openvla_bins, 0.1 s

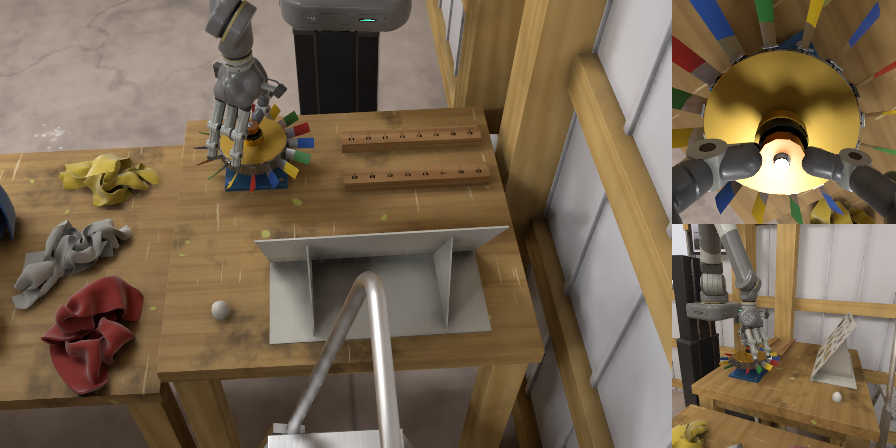R -184 -205 1589, 4 64 77, -51 68 -53, 27, tips 0 -28 157, 30 98 175, 0 23 159, -30 98 175. Base. Camera 1217, -3 -63 -77

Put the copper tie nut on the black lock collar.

128 128 128 129 155 161 21 128 128 128 128 128 128 128 128 128 128 128 128 128 128 128
